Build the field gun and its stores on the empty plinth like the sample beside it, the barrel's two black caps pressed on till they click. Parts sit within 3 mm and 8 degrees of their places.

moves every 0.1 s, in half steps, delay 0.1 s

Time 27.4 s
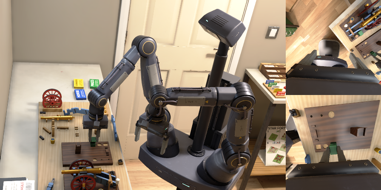C530 R479786623500600500403500478023e523675662 L538738563500600500416500554110e615674571

R500504500
R500504502
R502502502
R502504502
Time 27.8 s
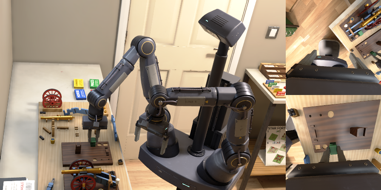C530 R478787623500600500403500478023e522675661 L537738562500600500416500554110e615674571

R502504500
R502504500
R502504500
hold
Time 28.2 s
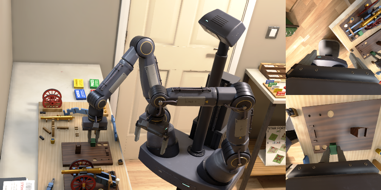C530 R478788623500600500403500478023e521676661 L538738563500600500416500554110e615674571

hold
hold
R502500502500500500510
R502500502500500500507
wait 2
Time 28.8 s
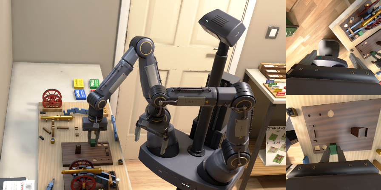C530 R478788623500600500403500478025e521676661 L538738563500600500416500554110e615674571

R504498499
hold
R502492500
R502484502
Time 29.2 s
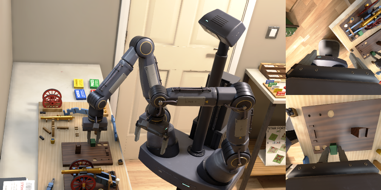C530 R479788623500600500403500478030e521676661 L538738563500600500416500554110e615674571

R502478500
R502476500
R504478512500506500500
R506482534500518500500
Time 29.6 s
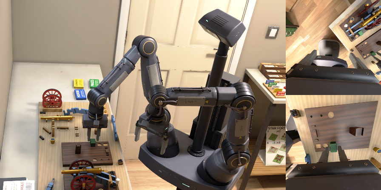C530 R478784623500600500402500478030e523675662 L538738563500600500416500554110e615674571

R508488560500526500507
R508494582500530500500
R507498590500530500500
R508502584500528500500
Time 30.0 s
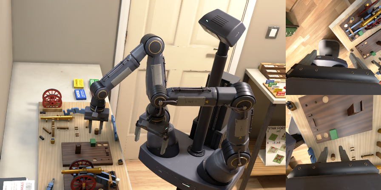C530 R479782637500600500400500497037e532673663 L538738563500600500416500554110e615674571

R507506568500524500500
R506510548500520500500
R503510528500516500500
R502504512
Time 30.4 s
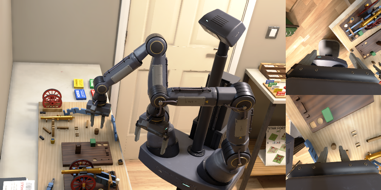C530 R480784650501600500401501515037e536672662 L538738563500600500416500554110e615674571

hold
hold
R504514499
R504530499502500502500
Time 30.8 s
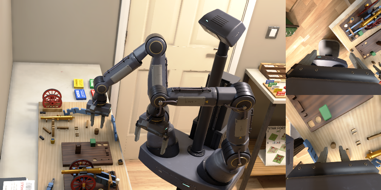C530 R480785650500600500401500517037e535672662 L538738563500600500416500554110e615674571

R502536502
R502532502
R502524502
R502516500
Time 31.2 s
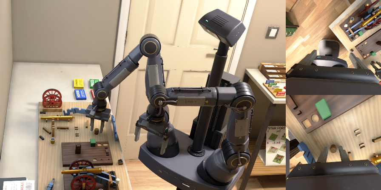C530 R480792650500600501401500517037e530673662 L537738563500600500416500554110e615674571

R502508500
hold
hold
R502498500500500500463
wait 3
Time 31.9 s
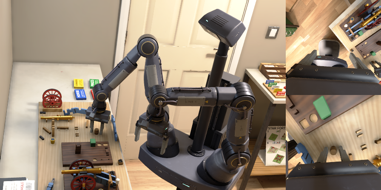C530 R480794650500600501401500517037e527674662 L538738563500600500416500554110e615674571

hold
hold
hold
hold
R504490499500508500500
